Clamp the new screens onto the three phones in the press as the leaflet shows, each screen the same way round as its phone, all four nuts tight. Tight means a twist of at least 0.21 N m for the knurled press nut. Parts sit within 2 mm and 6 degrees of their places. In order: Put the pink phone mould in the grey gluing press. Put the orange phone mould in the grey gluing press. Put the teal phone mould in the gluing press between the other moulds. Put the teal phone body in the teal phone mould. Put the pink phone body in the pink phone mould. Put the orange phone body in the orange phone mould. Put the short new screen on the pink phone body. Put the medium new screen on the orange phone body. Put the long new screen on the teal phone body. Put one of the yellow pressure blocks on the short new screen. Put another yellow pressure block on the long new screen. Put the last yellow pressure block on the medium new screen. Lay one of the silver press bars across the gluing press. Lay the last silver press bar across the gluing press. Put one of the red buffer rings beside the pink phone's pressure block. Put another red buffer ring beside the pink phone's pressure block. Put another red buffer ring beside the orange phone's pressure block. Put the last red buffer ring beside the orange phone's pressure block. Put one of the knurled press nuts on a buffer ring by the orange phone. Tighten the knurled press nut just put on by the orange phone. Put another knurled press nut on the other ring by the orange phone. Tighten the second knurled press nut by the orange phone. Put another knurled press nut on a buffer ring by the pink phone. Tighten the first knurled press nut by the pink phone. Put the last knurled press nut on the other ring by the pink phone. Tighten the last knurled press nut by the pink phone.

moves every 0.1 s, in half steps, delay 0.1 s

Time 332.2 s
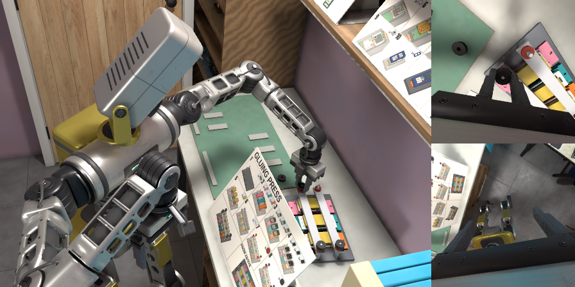C541 R483702394500600500441500420110e438679348 L590787521500600500556500417027e537704562

L498498499500614500500
L498498499500614500500
L498498499500612500500
L497498501500612500500
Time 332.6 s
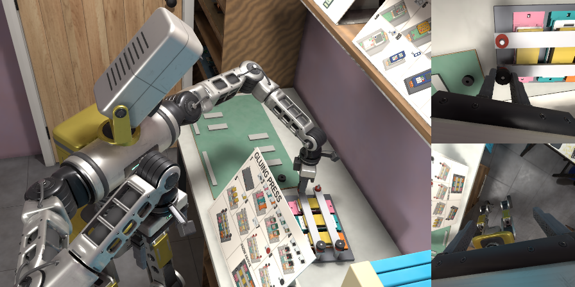C541 R483702394500600500441500420110e438679348 L590787521500600500475500403027e537705562

L497498501500614500500
L499498502500614500500
L499498502500612500500
L499498502500612500500
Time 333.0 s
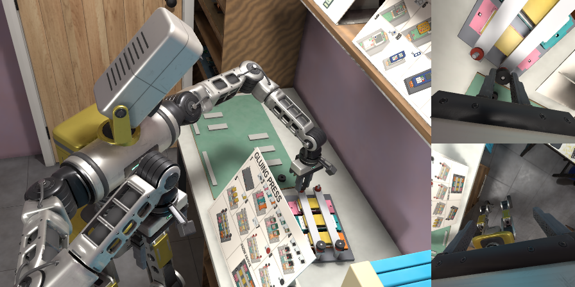C541 R483702394500600500441500420110e438679348 L590788521500600500411500454027e537705562

L499498502500612500500
L499498502500612500500
L499498502500612500500
L499498502500612500500
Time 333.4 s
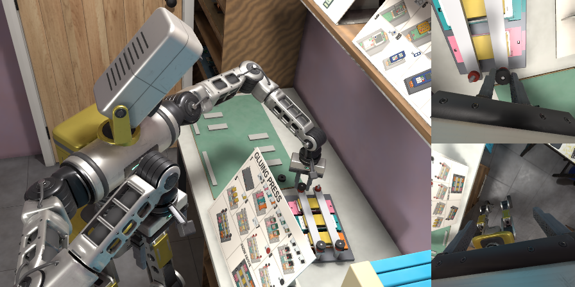C541 R483702394500600500441500420110e438679348 L589788521500600500406500534027e537705562

L500498500500614500500
L502498501500614500500
L502498501500612500500
L502498501500612500500
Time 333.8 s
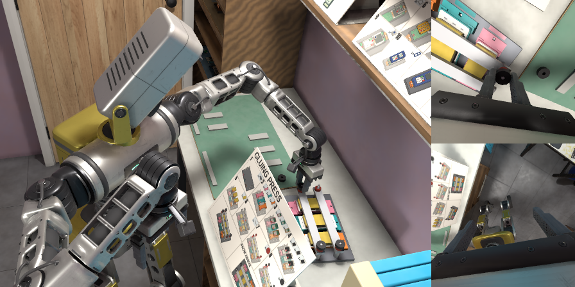C541 R483702394500600500441500420110e438679348 L589788521500600500463500593027e537705562

L502498501500612500500
L500498500498598499509
L500498500498522499500
L500498500500440500500
